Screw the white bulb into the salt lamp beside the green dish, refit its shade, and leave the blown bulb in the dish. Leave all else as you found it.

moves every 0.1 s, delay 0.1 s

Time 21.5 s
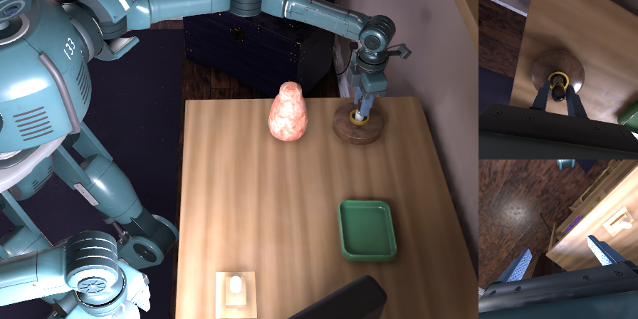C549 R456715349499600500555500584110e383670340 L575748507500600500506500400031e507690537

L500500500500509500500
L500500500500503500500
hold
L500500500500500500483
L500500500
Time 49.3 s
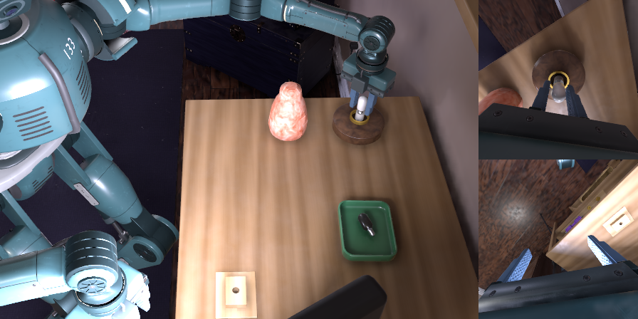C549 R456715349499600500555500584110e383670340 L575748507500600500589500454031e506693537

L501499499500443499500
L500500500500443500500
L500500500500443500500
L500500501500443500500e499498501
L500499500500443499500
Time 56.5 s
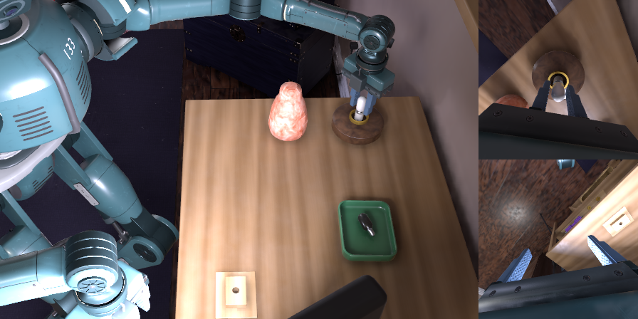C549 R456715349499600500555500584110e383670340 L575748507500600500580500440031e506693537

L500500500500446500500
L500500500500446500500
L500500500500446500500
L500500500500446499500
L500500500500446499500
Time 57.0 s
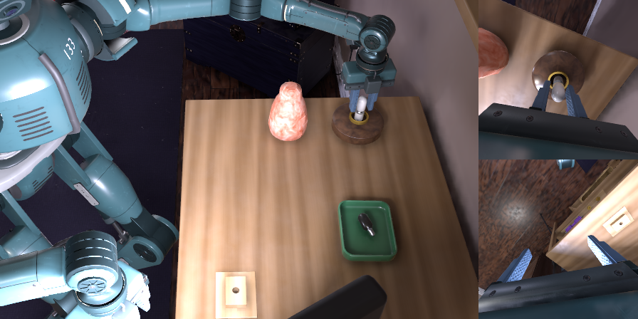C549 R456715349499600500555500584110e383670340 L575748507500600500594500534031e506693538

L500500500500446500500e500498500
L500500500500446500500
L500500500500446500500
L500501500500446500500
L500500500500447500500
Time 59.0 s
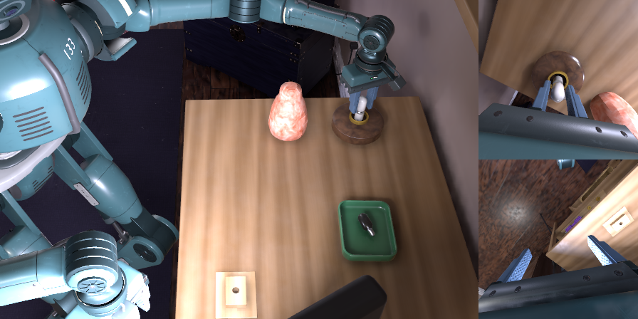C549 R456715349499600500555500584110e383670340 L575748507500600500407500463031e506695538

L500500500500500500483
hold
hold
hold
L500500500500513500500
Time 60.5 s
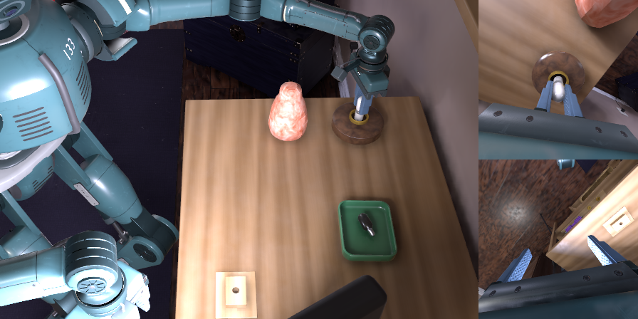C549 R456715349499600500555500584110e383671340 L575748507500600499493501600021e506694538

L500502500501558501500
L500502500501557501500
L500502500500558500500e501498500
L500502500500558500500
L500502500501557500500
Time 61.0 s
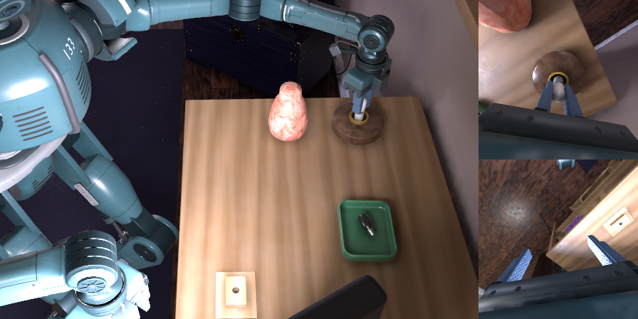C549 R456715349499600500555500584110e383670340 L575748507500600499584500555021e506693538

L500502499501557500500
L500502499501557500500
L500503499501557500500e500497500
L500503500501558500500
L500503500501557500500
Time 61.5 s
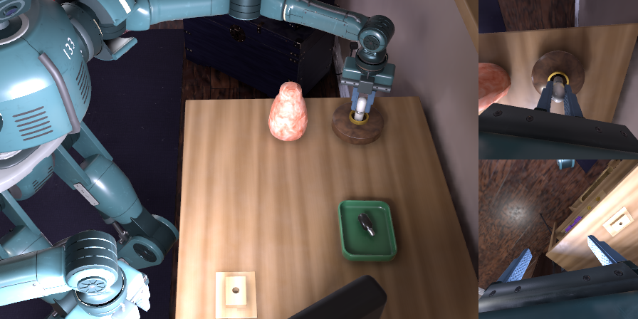C549 R456715349499600500555500584110e383670340 L575748507500600500589500455021e506693538

L500503499501557500500
L499503499500553500500
L499503499500546500500
L499503500501537500500
L499503500501530500500
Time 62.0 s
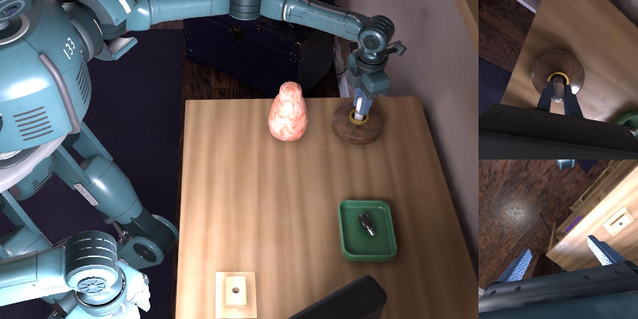C549 R456715349499600500555500584110e383670340 L575749507500600500522500402022e506693538

L500503500500521500500
L500503500500510501500
hold
hold
L500503500500501501519
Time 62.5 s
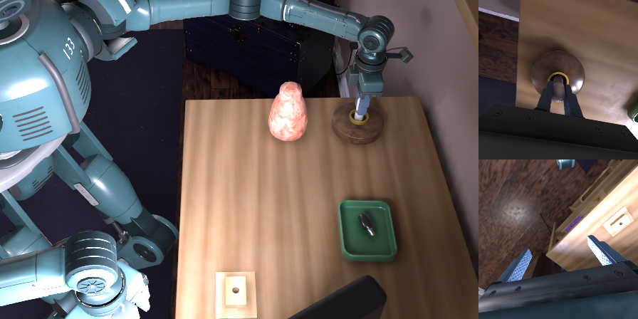C549 R456715349499600500555500584110e383670340 L575749507501600500504500400021e506693538

hold
hold
hold
L499498499
L500493499e500493501
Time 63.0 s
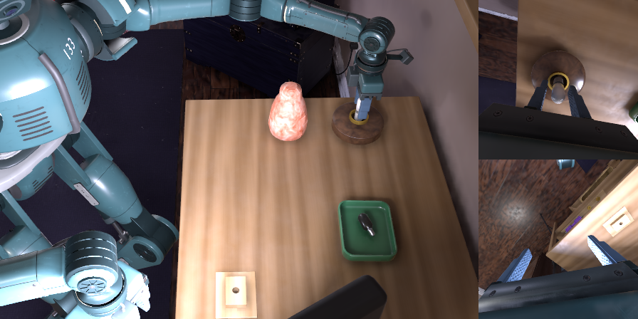C549 R456715349499600500555500584110e383670340 L575749507500600500503500400040e506693537

L500486500
L500478501
L500475500
L500478500
L500485500501496500500
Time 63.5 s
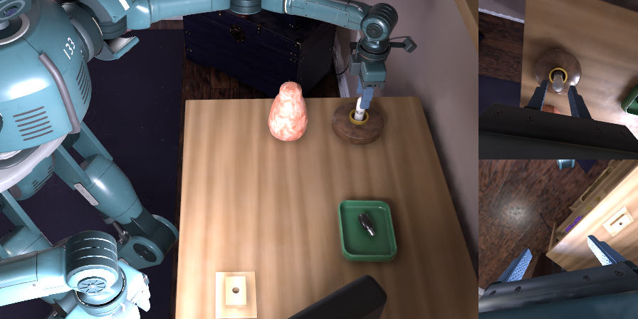C549 R456715349499600500555500584110e383670340 L575739507500600500503500400040e506689538

L501492500501478500500
L500497499500460499500
L500500500500451499500
L500501501500448500500
L500501500500447500500e501498499
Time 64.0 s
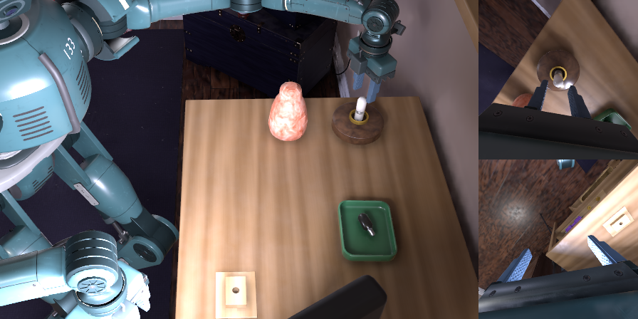C549 R456715349499600500555500584110e383670340 L575737507500600500558500419040e506688538

L500500500500449500500
L500499500500448499500
L500500500500448500500
L500501500500448500500
L500500500500448500500
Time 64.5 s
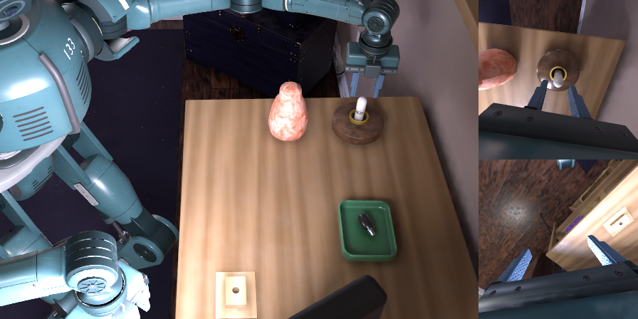C549 R456715349499600500555500584110e383670340 L575737507500600500600500500040e507689538

L500500500500448499500
L499499500500451499504e499498503
L494493500499467499500
L489485499498486498514
L480476499497494497500
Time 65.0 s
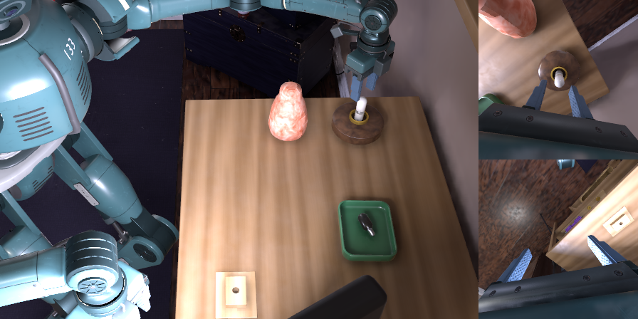C549 R456715349499600500555500584110e383671340 L572734507502600499571499570053e505688541

L472471499496494496512
L464472499495493495500
L459478498495493495513
L453486498495493495500
L451493498495493495511
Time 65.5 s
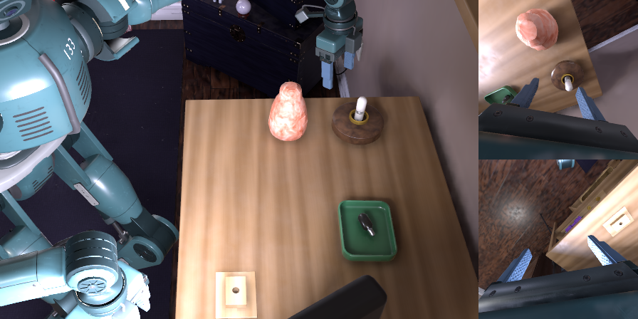C549 R456715349499600500555500584110e383671340 L556722506511599493563499578076e497686556

L454498498495494495500
L457500498495495496504
L467500499497496497500
L479500499498497499500
L490500499
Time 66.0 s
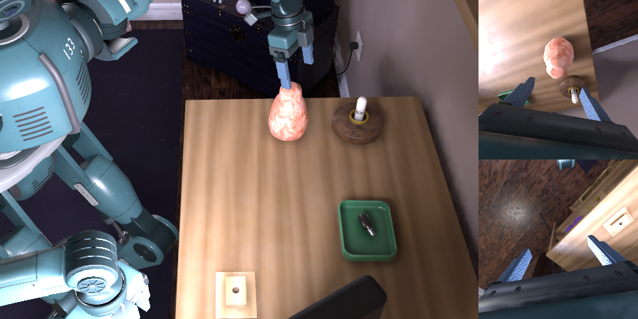C549 R456715349499600500555500584110e383671340 L535721506520597488555499584088e482684572

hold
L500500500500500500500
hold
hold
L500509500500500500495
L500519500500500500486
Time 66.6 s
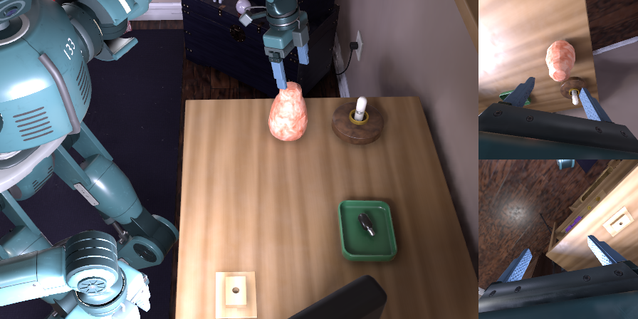C549 R456715349499600500555500584110e383671340 L533721505521597487554500584088e481683573

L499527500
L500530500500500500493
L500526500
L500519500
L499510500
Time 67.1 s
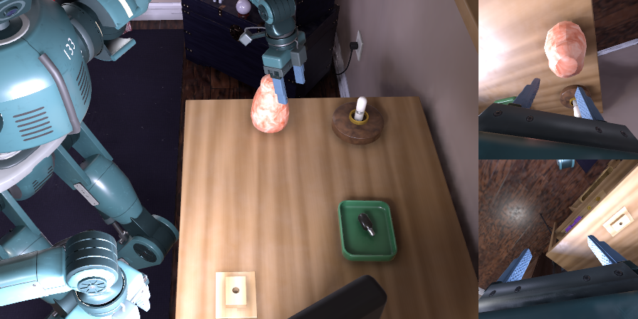C549 R456715349499600500555500584110e383671340 L533735505520597487554500584070e480684574

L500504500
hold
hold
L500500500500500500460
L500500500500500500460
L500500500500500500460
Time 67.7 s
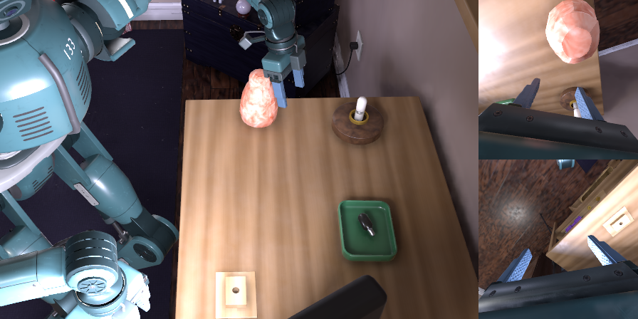C549 R456715349499600500555500584110e383671340 L533737505520597487554500584066e480684574

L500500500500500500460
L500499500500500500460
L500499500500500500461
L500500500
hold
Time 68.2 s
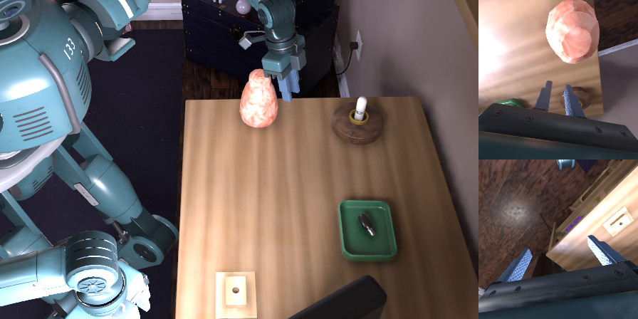C549 R456715349499600500555500584110e383671340 L533736505520597487554500584016e480684574

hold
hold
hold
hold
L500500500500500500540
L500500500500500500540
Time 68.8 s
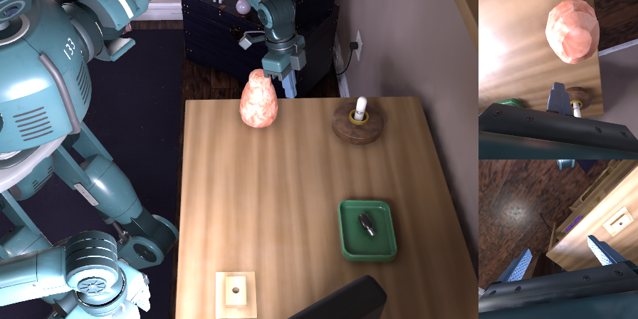C549 R456715349499600500555500584110e383671340 L533737505520597487554500584000e480684574

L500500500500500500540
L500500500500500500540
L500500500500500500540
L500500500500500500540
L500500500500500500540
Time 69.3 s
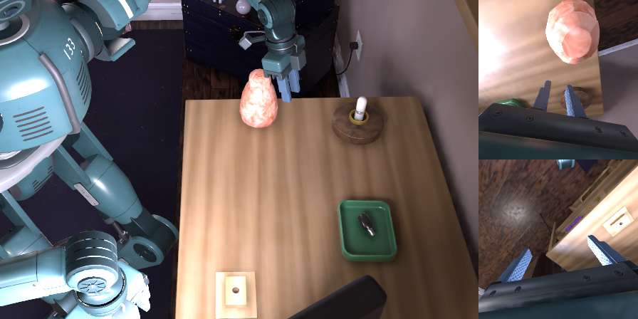C549 R456715349499600500555500584110e383671340 L533737505520597487554500584038e480684574

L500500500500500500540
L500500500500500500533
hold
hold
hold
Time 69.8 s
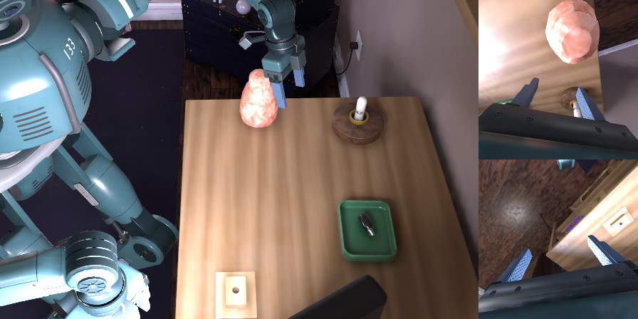C549 R456715349499600500555500584110e383671340 L533737505520597487554500584079e480684574

hold
hold
L496500502
L489500507
L483499512
L478499515
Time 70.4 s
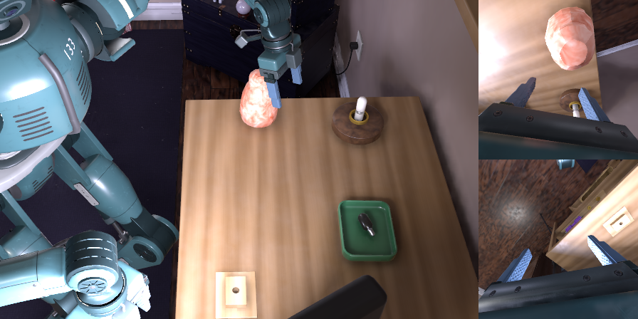C549 R456715349499600500555500584110e383671340 L529736508521597487554500584085e476682577

L475500516
L474500516e472493515
L477500514e474496513
L482500511
L489501508
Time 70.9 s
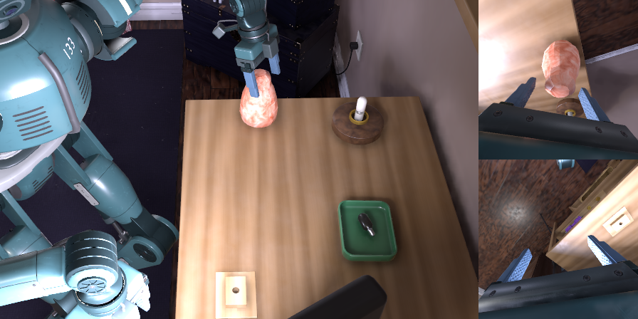C549 R456715349499600500555500584110e383670340 L518736515521597487554500584085e464679583

L495501503
L499500501
hold
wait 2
L500500500500500500460
L500500500500500500460
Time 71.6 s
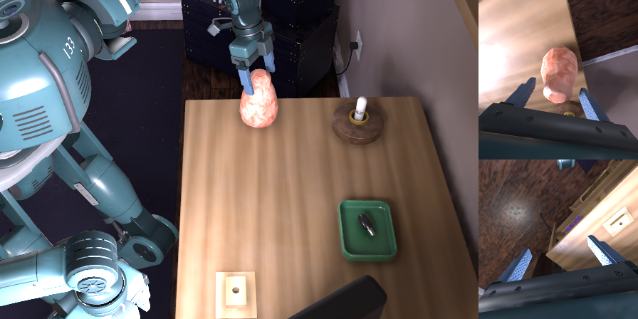C549 R456715349499600500555500584110e383670340 L516737517520597487554500584082e461678584

L500500500500500500460
L500500500500500500460
L500500500500500500460
L500500500500500500460
L500500500500500500490
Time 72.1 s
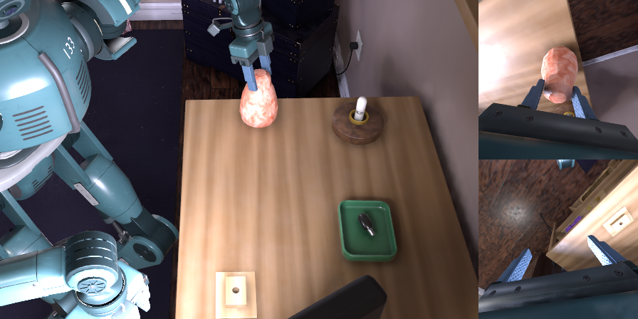C549 R456715349499600500555500584110e383670340 L516737517520597487554500584053e461678584

L500500500500500500490
L500500500500500500490
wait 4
L500491500
L500480500
L501463499
L502450499
L508447499
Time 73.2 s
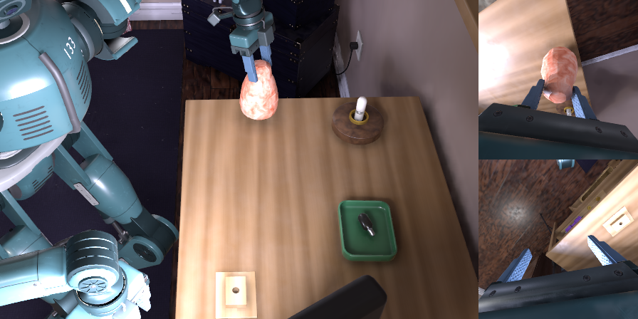C549 R456715349499600500555500584110e383670340 L515727517520597487554500584053e461679584

L517452497
L531464494
L543478492
L549490492
L550495491
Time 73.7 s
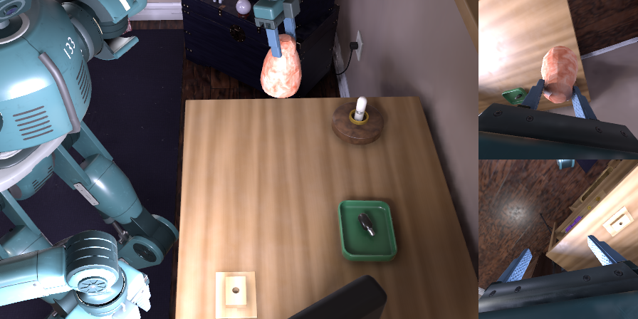C549 R457715349499600500555500584110e383670340 L533709514520597487554500584053e478681576

L550497491
L551497491
L550497491
L550496491
L548495491
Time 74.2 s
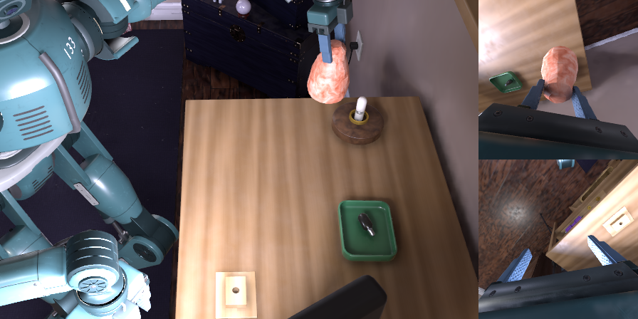C549 R456715349499600500555500584110e383670340 L557710510519597487554500584053e492685563

L543495493
L532495495
L522495496e511495483
L511495498e504496491
Le501498498
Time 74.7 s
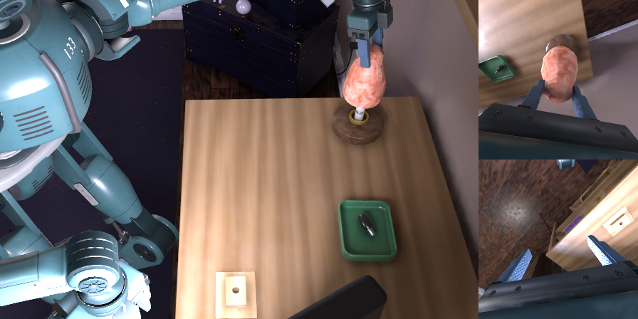C549 R457715349499600500555500584110e383670340 L576710507520597487554500584053e503684546

hold
hold
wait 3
L498495500
hold
hold
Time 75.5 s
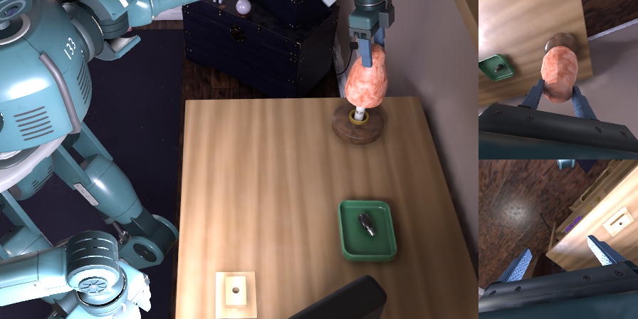C549 R457715349499600500555500584110e383670340 L575709507520597487554500584053e503684546

L499495500
hold
hold
L499504500
L499513500
L498523501
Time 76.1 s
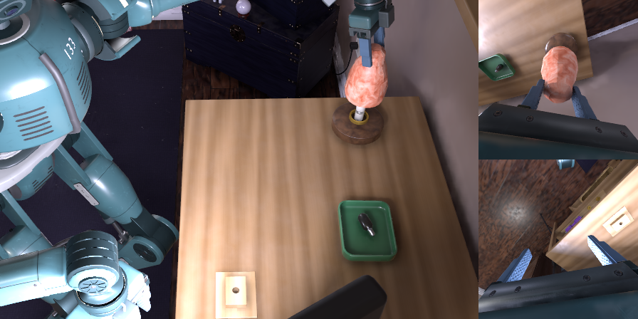C549 R456715349499600500555500584110e383670340 L575710507520597487554500584053e503684547

L498527500
L498526500
L499519500
L499512500
L499507500
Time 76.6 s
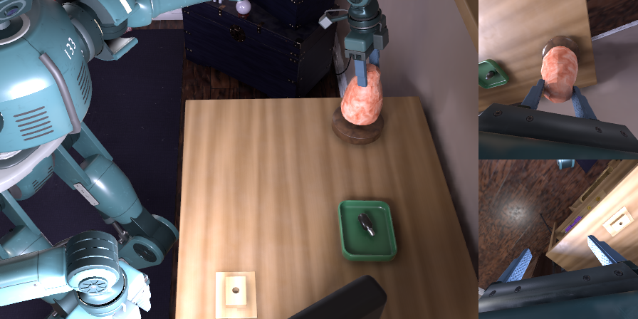C549 R457715349499600500555500584110e383670340 L575725507520597487554500584053e501690550

L499506500
L499505500
hold
hold
L499498500
